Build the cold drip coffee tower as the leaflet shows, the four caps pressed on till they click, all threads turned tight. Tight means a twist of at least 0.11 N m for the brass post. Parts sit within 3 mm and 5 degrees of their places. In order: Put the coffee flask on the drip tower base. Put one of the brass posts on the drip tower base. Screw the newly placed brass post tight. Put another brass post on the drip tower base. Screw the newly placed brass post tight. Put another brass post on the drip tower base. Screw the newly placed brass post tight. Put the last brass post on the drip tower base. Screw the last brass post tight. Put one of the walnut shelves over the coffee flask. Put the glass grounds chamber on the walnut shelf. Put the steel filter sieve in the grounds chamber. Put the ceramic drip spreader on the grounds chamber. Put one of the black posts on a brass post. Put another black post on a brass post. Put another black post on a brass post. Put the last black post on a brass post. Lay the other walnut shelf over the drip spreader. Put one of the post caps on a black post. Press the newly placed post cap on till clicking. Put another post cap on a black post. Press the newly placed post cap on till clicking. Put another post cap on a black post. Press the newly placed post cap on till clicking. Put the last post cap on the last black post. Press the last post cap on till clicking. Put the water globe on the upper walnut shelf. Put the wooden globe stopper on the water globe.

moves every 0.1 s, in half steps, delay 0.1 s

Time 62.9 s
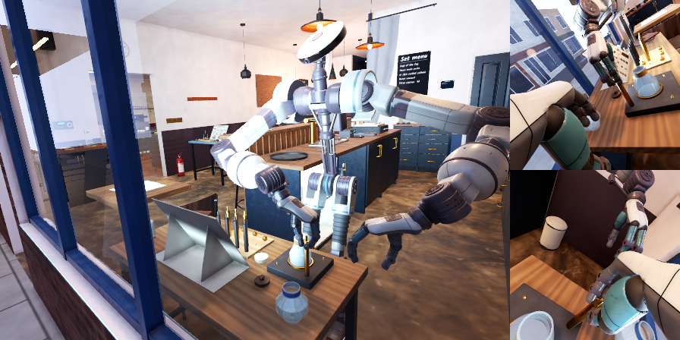C513 R536615460503600498573496432005t520545653i534572654m509568653e461551575 L576613423474597505594526480068t521486653i534398655m509398654e698527473

R506504502498572499500
R506504502498572499500
R506504500498576501500
R506504500499586502500
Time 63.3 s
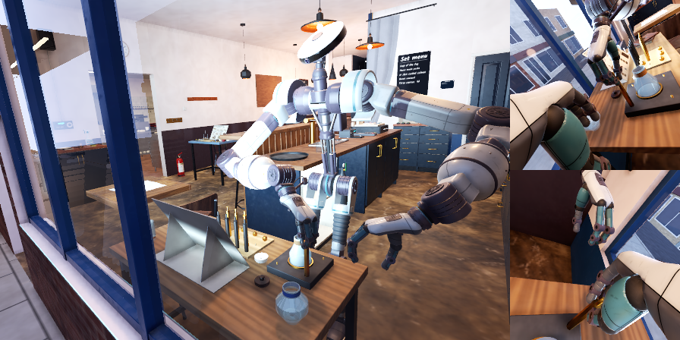C513 R536615461502600496528496404005t520545653i534572654m509568653e466566585 L576613423474597505594526480068t521486653i534398655m509398654e698527473

R506504500498592501500t502515495i498492497m500497499
R505502497498564501500t501506498i499497499m500499499
Rt500499500i500501500m500501500
hold
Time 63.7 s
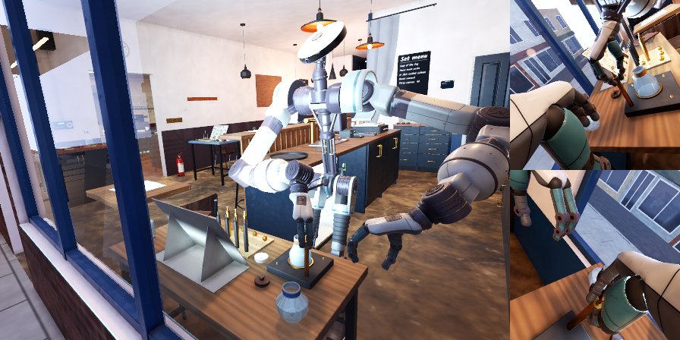C513 R537615461500600495476496403006t519544653i534573654m509569653e480580586 L577613423474597505594526480068t521486653i534398655m509398654e698527473

R502502499499500502500t501500500i500501500m500501500
Rt501500500i500501500m500502500
Rt501498500i500503500m500504501
Rt501494500i500507500m500510501
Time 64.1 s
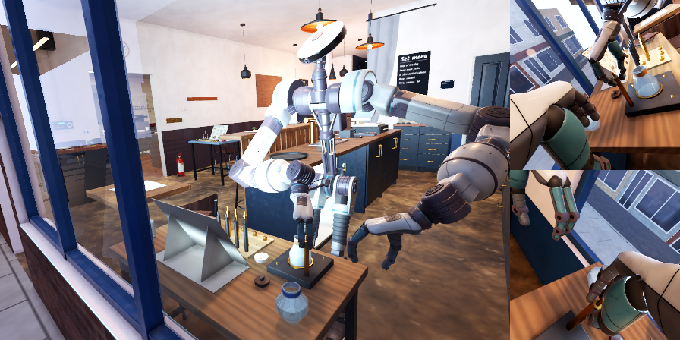C513 R537615461499600495476495403009t520542653i534574654m509569653e481580585 L576612423475597505595526480068t521486653i534398655m509398654e698527473

Ri500506500m500511501
Ri500502500m500508501
R500500500500496500500t501499500m500502501
R498498499500460500500t501501500e458468503
